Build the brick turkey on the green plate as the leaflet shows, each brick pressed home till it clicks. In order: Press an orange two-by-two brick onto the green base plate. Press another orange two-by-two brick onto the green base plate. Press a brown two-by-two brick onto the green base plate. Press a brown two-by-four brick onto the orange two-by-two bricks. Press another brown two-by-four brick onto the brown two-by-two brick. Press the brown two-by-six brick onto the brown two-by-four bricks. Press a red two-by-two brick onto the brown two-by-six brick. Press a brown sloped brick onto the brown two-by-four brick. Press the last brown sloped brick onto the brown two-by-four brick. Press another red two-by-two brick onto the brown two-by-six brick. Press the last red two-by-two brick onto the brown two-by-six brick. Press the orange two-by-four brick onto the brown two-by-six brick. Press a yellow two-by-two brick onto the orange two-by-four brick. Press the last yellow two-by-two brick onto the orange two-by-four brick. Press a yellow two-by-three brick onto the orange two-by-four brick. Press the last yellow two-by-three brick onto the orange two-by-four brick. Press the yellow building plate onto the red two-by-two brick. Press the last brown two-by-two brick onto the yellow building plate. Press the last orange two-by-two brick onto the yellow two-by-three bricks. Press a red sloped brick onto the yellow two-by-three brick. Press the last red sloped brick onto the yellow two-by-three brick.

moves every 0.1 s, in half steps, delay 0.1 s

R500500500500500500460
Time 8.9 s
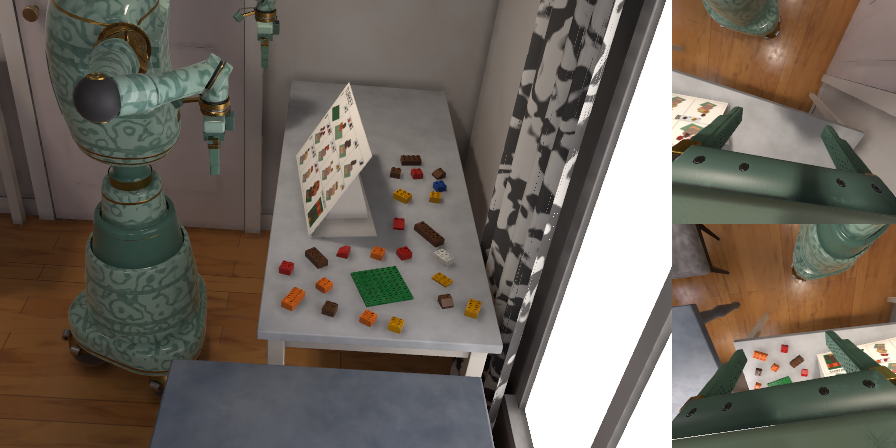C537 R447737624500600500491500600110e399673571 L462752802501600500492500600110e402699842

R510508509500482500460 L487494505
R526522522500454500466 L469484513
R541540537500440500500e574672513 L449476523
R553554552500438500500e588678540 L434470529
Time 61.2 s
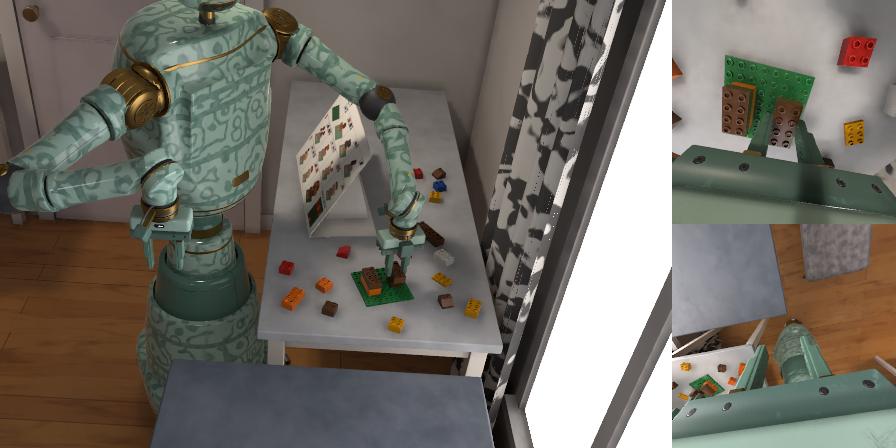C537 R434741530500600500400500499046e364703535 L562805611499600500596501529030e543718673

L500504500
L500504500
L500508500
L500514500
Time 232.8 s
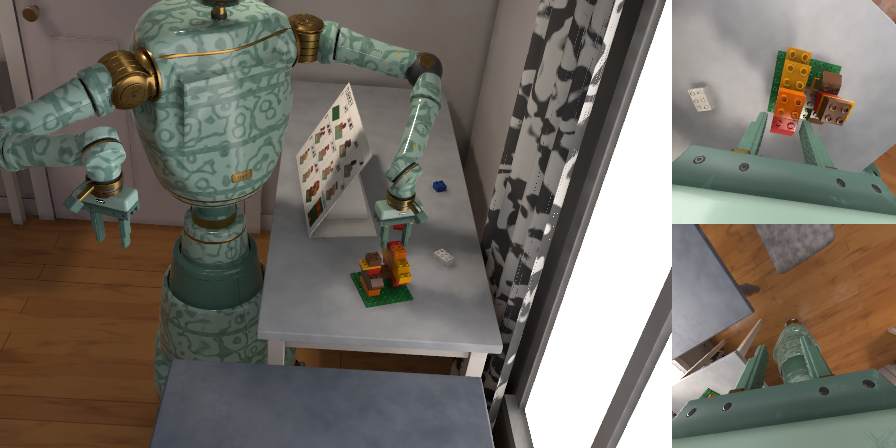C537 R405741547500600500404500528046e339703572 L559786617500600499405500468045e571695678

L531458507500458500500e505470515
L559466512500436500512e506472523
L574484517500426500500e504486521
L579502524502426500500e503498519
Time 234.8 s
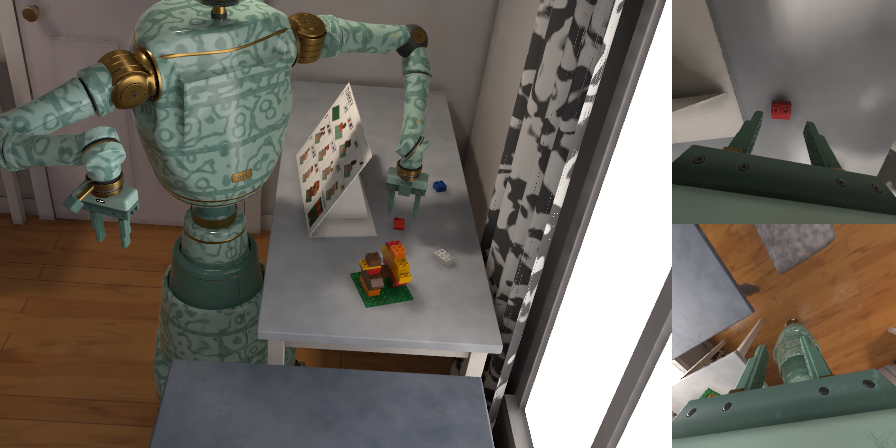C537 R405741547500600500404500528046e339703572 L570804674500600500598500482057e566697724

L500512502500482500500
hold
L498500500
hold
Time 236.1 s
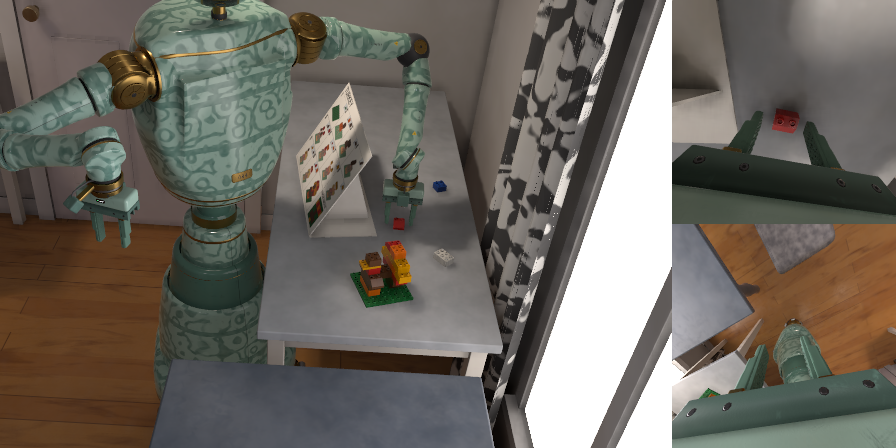C537 R405741547500600500404500528046e339703572 L569813674500600500600500492057e567702718

L500502500500500500460
L500500500500500500469
hold
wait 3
L500476498500498500500
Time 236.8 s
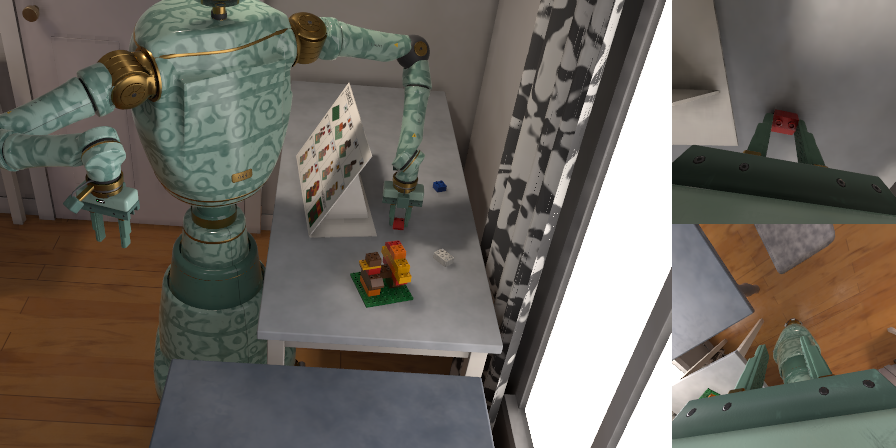C537 R405741547500600500404500528046e339703572 L569814674500600500600500492030e568702718

L502452488500494500500
L505442460500492500500
L508440432500490500500
L511446415502488500500
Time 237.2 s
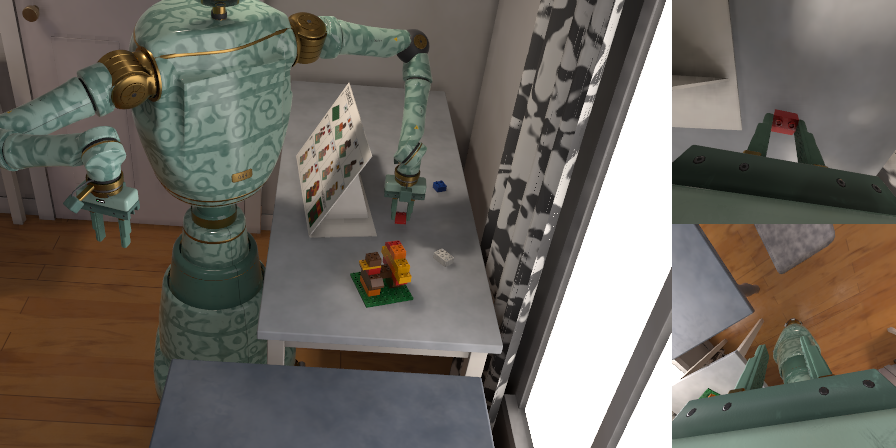C537 R405741547500600500404500528046e339703572 L569805670500600499600500496030e567699720

L514454409502488500500
L512458407500488500500
L510460406498488500500
L510462406500488500500
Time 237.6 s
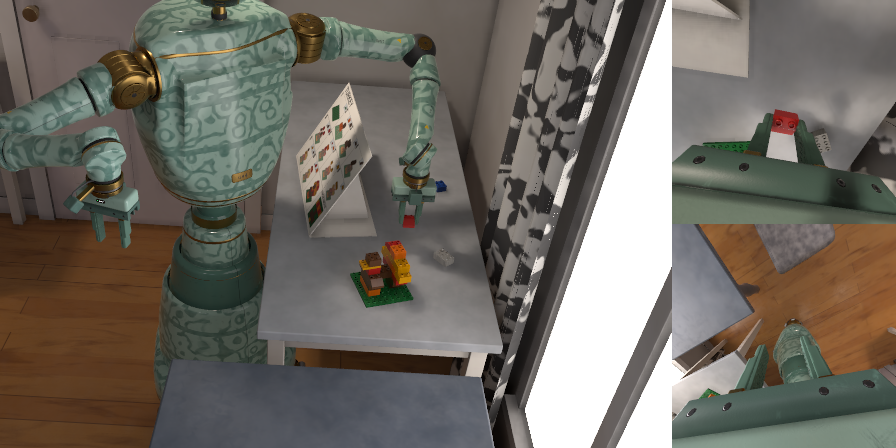C537 R405741547500600500404500528046e339703572 L572794651500600500600500505030e571698709

L510462406500488500500
L506462406498490500500
L500460405498490500500
L492460405500488500500e495484414
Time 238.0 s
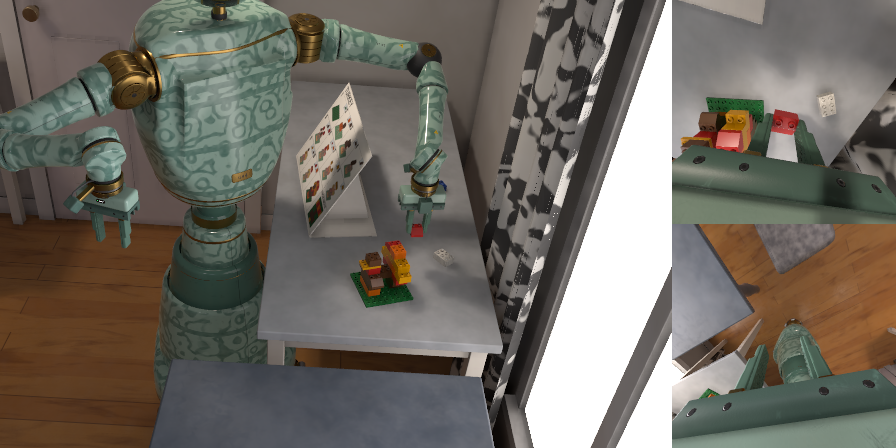C537 R405741547500600500404500528046e339703572 L574786630499600500599501514030e572697693

L484462408500488498500
L464468417498488498500
L448478428498488500500
L456508450500490500500
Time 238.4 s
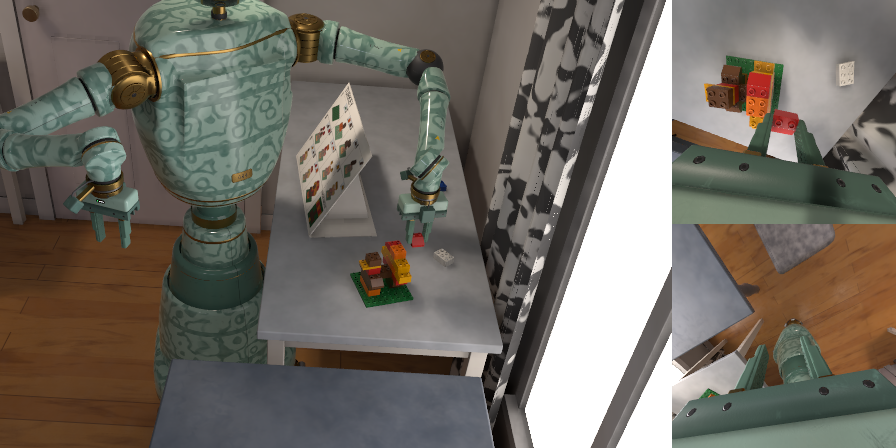C537 R405741547500600500404500528046e339703572 L568778608500600500597500524030e569694672

L474536473500492500500
L488542490
L496532497
L500516502
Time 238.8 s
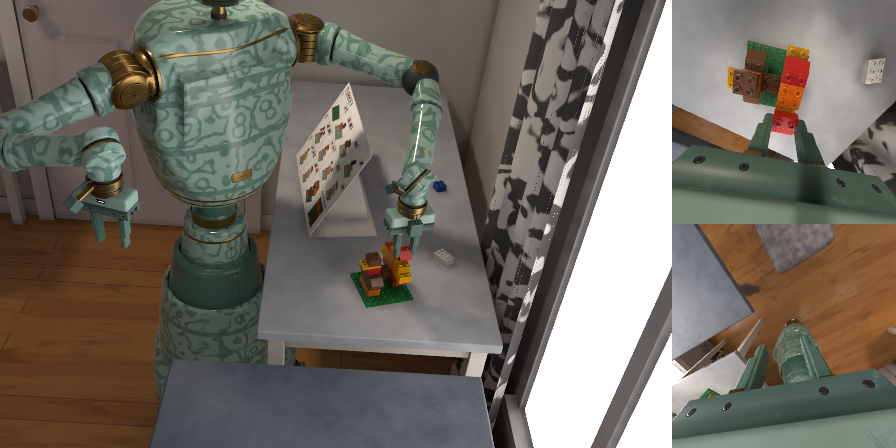C537 R405741547500600500404500528046e339703572 L563784602499600500596500529030e567698666

hold
hold
hold
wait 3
L499502504
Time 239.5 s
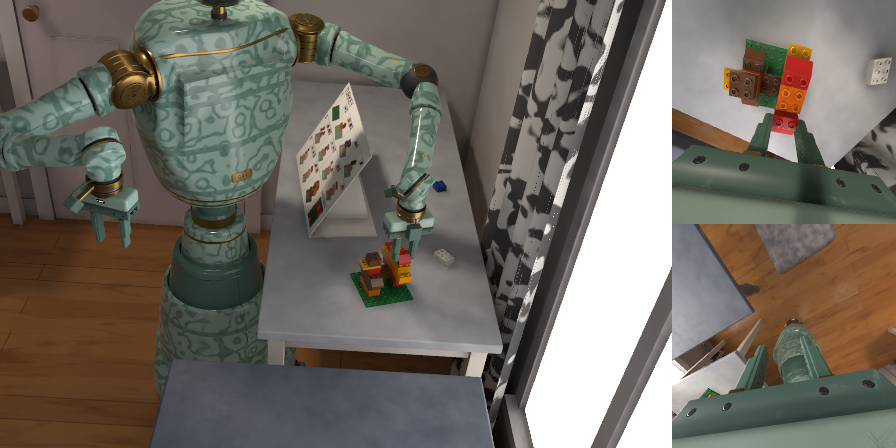C537 R405741547500600500404500528046e339703572 L563785602500600500596500529030e567699666

L501504506502498500500
L501506506
L500506502500500500500
L498504502
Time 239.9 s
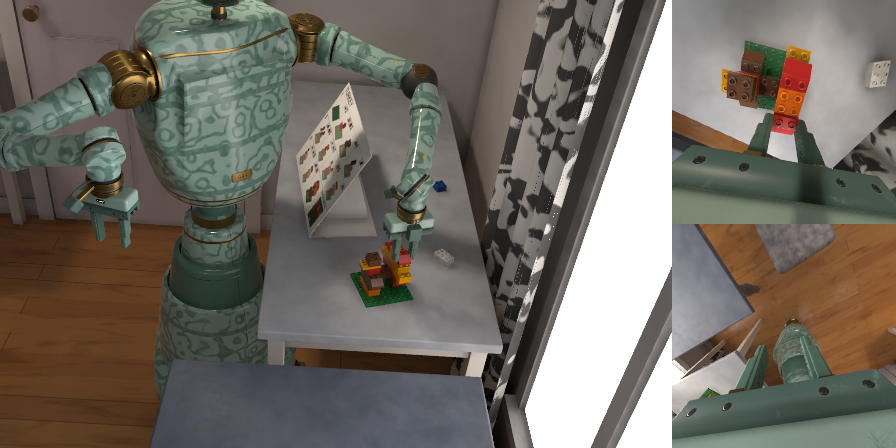C537 R405741547500600500404500528046e339703572 L563787603499600501596500530030e567699666

L498504502
L500506502
L500508500
hold
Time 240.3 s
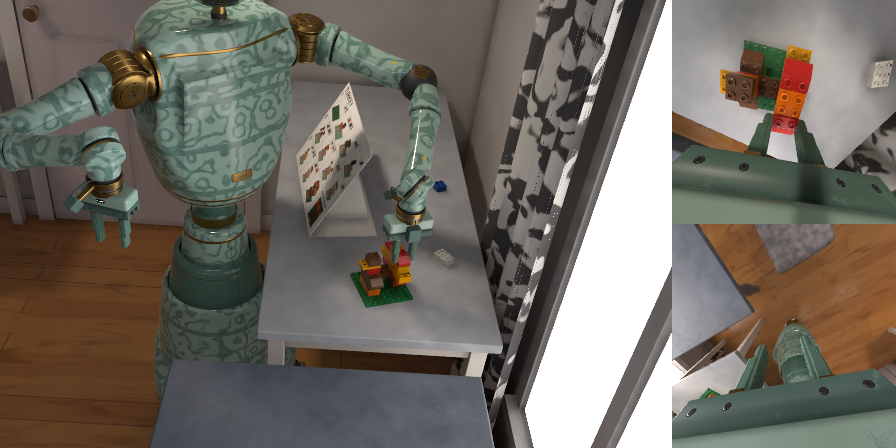C537 R405741547500600500404500528046e339703572 L563787603500600500596500529030e567700666

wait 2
L500510502
L500514502
L500514502
hold
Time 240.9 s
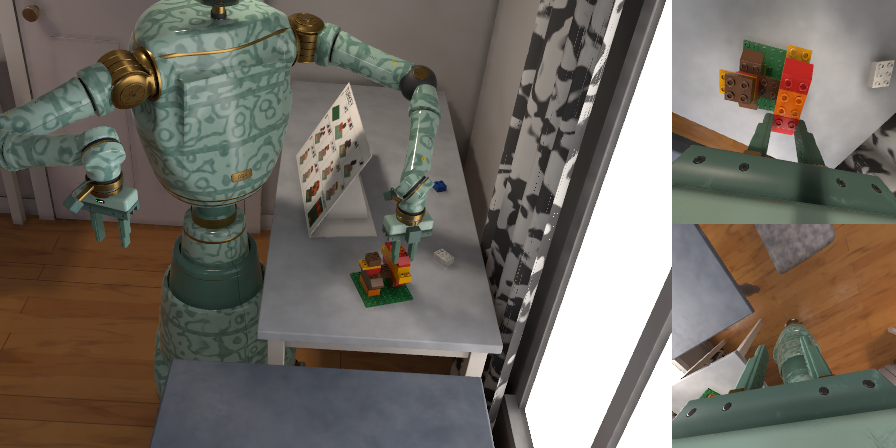C537 R405741547500600500404500528046e339703572 L563788603500600500596500529030e567700666

hold
L500506502
L500504502
hold
L500502502500500500515
L500500502
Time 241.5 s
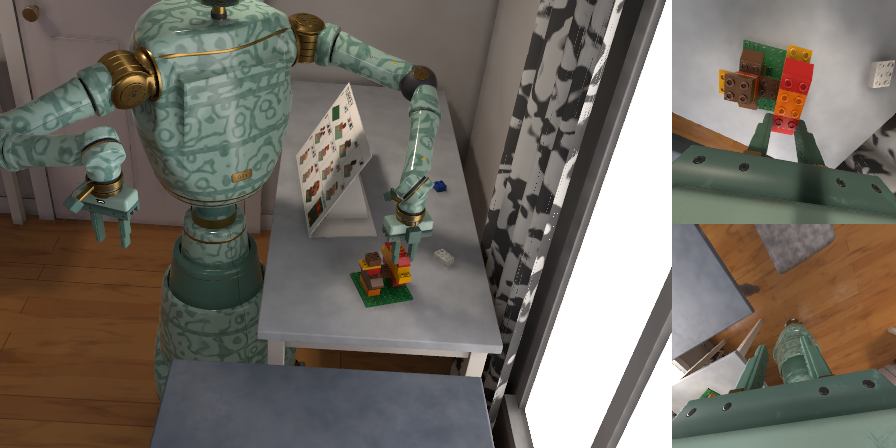C537 R405741547500600500404500528046e339703572 L563788603500600500596500529033e567700666

hold
L500496500
L500492500
L500474502
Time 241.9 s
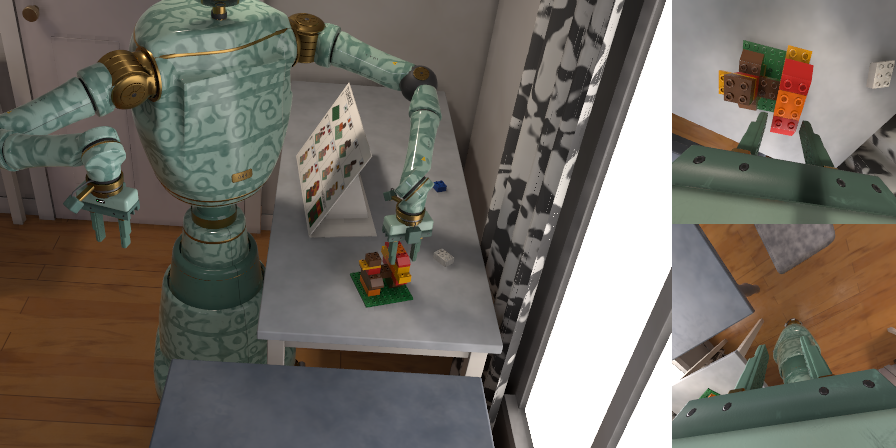C537 R405741547500600500404500528046e339703572 L563788603500600500596500529045e567700667

L499452508
L497434530e518454536
L493426554500500500540e522446559
L490426569502500500540
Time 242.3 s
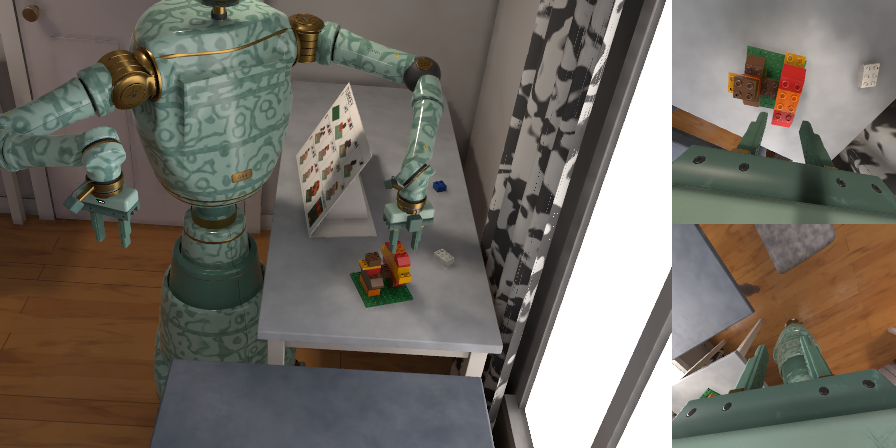C537 R405741547500600500404500528046e339703572 L563779606500600500596500529045e569694671

L489432573502500500540
L490442569502500502525
L492452559
L492466543
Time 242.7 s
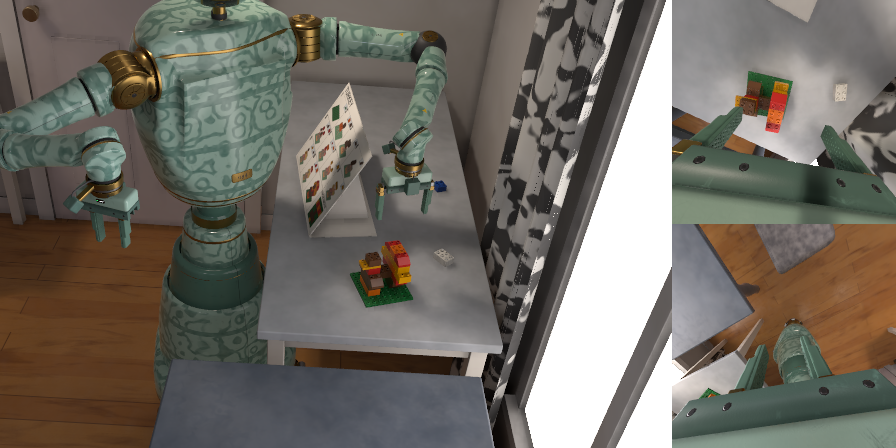C537 R405741547500600500404500528046e339703572 L560764621500600500596500529110e573685688

L495478530
L497488516
hold
hold
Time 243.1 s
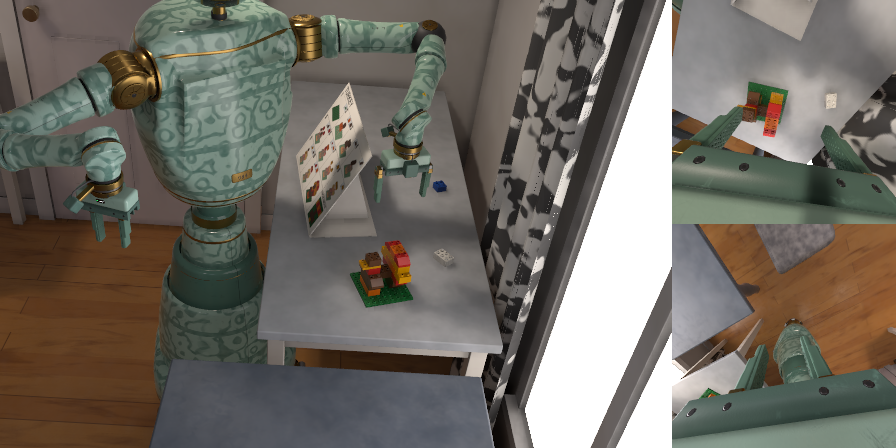C537 R405741547500600500404500528046e339703572 L559758628499600500596501529110e573682695

hold
hold
hold
hold
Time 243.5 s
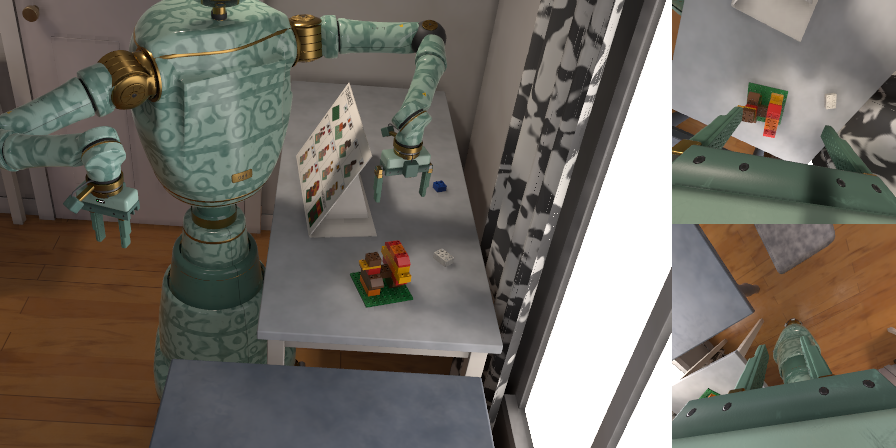C537 R405741547500600500404500528046e339703572 L559758628499600500596501529110e573682695

hold
hold
hold
hold
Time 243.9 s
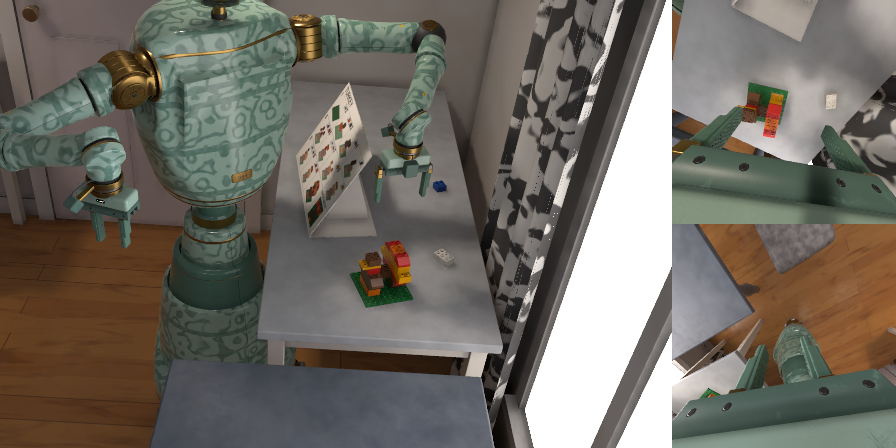C537 R405741547500600500404500528046e339703572 L559758628499600500596501529110e573682695

done
